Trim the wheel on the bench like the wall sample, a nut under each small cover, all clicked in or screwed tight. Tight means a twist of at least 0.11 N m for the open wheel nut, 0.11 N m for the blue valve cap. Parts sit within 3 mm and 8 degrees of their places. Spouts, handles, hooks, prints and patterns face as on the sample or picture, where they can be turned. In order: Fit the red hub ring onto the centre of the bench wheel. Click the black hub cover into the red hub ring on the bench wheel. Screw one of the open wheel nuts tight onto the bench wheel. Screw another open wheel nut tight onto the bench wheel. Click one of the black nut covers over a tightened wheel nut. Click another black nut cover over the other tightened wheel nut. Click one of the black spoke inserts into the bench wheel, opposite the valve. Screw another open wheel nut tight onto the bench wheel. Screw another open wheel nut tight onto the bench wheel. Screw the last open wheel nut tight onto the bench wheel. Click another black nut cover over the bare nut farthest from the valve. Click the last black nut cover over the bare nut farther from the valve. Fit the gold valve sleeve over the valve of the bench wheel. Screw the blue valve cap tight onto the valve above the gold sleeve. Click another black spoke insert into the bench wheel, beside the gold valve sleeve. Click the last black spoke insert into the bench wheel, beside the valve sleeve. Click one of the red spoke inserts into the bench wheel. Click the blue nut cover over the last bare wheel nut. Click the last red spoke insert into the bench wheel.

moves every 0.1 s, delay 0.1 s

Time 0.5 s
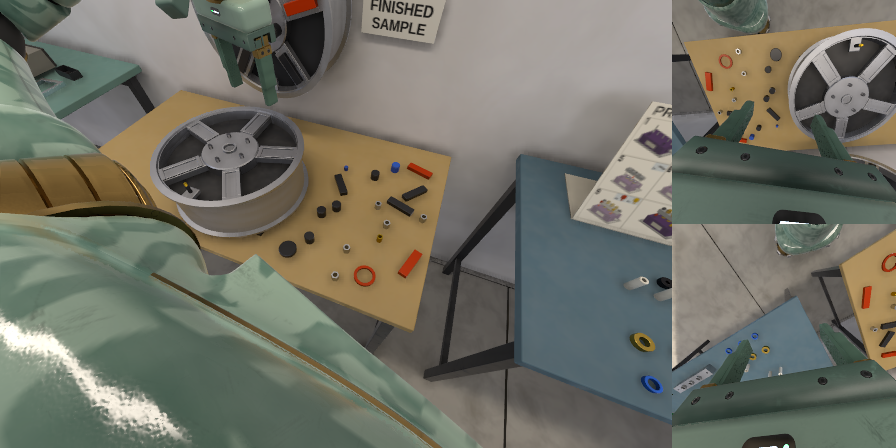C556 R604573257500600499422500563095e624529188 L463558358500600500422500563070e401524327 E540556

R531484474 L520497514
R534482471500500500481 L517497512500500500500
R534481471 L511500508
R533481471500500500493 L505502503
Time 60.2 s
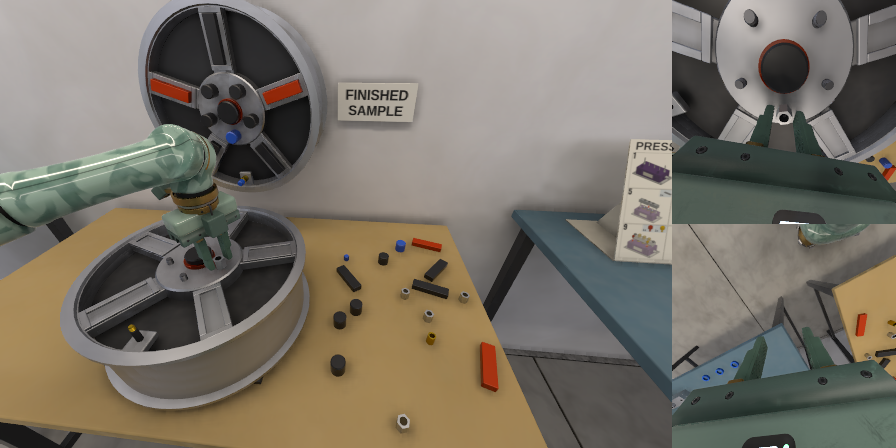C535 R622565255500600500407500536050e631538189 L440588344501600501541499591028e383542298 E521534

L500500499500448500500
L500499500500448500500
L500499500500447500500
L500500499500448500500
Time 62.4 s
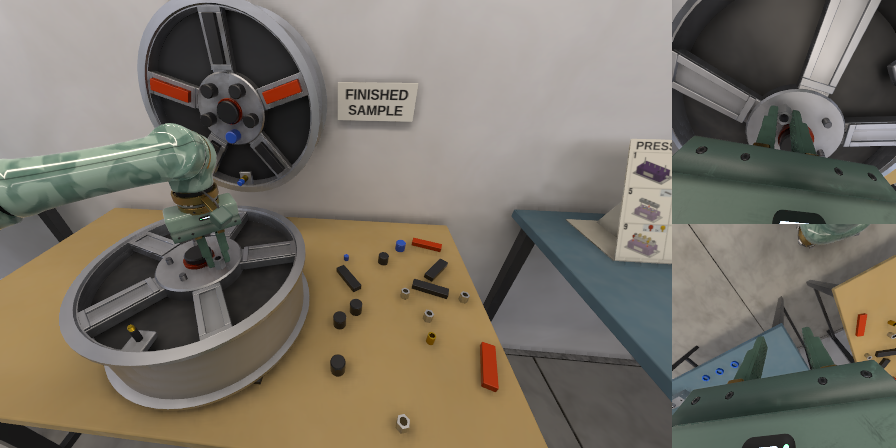C535 R622564254500600500407500536050e631538189 L440587344500600501415500448018e383537298 E521534

L500500500500554500500
L500500500500554500500
L500500500500554500500
L500500500500554500500
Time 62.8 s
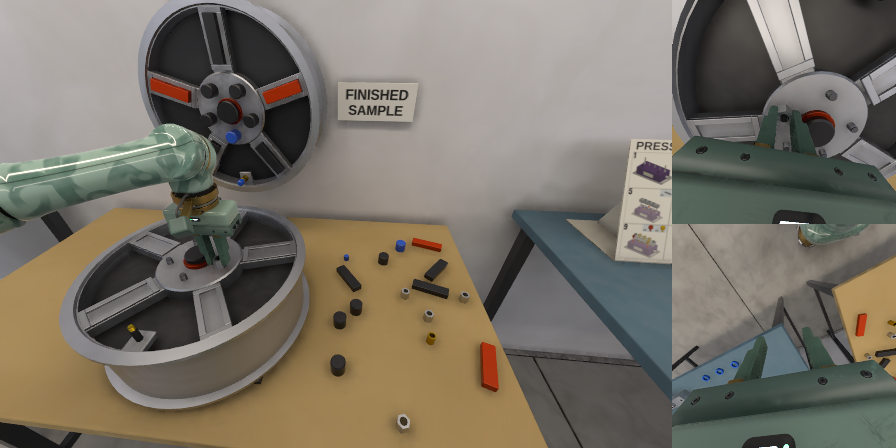C535 R622564255500600500407500536050e631538189 L440587344500600501403500526018e383539298 E521534

L500500500500554500500e500500500
L500500500500554500500
L500500500500554501500
L500500499500554501500
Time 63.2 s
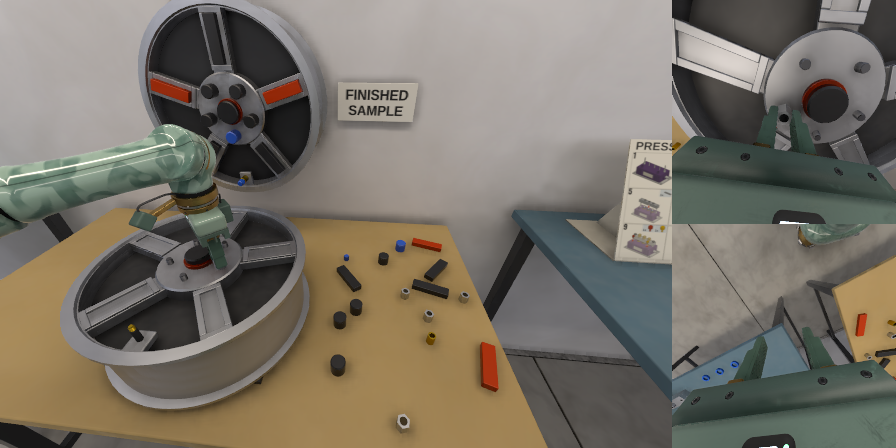C535 R622565255500600500407500536050e631538189 L440588344501600501454499589018e383540298 E521534

L500499499500554500500
L500499500500554500500
L500499500500554500500
L500499499500554500500
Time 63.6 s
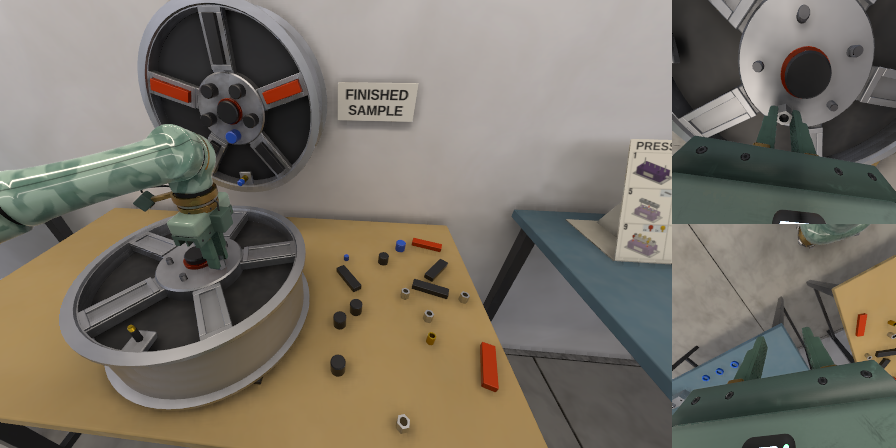C535 R622565255500600500407500536050e631538189 L440588344501600501535499594018e383542298 E521534

L500499499500554501500
L500499499500554501500
L500499499500554500500
L500499499499554500500
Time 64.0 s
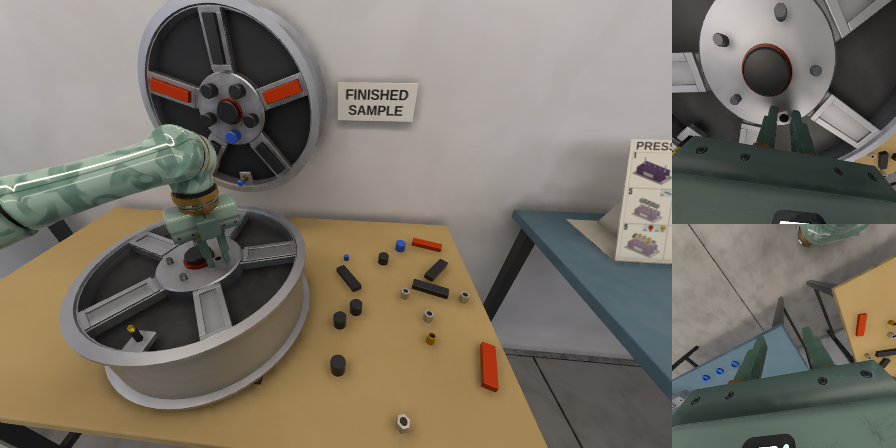C535 R622565255500600500407500536050e631538189 L440588344500600501593499538018e383544298 E521534

L500499499499554500500e501501501
L500499499500554500500
L500499499500554500500
L500499499500554501500
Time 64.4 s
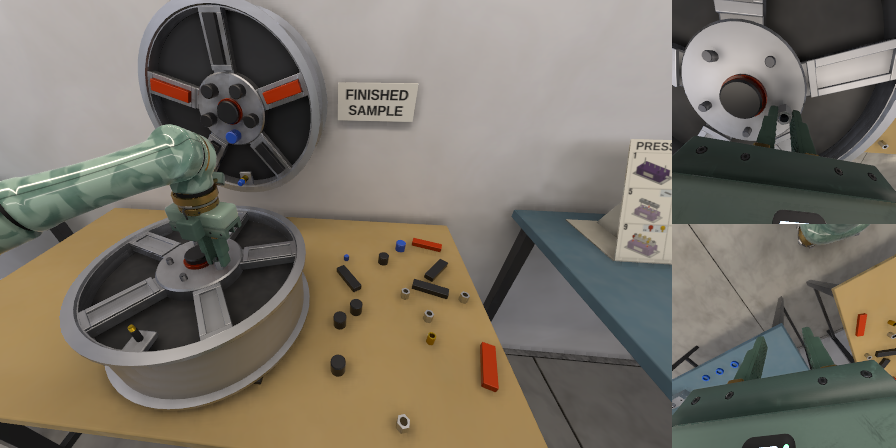C535 R622565255500600500407500536050e631538189 L440588344501600501591500457018e384546298 E521534

L500499499500554501500
L500499500500554501500
L500499500500554501500
L499499500500550501510
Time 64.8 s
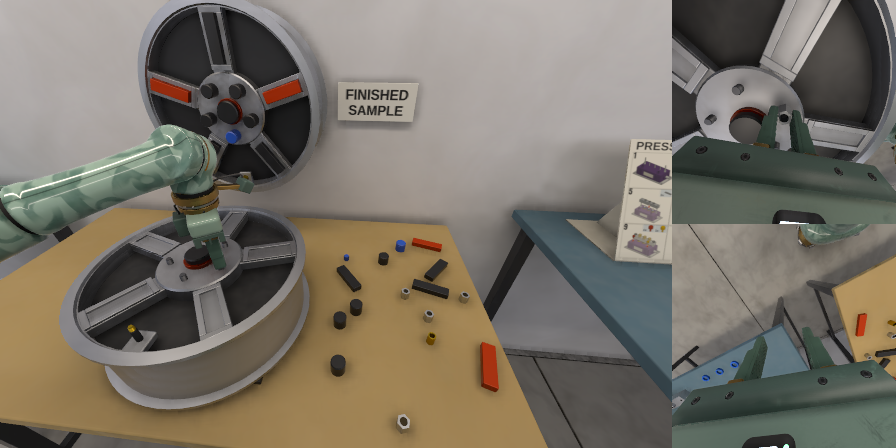C535 R622565255500600500407500536050e631538189 L440588344500600501530501404018e384548299 E521534

L499499500500531500500
L500499499500511500500
L500500499
hold
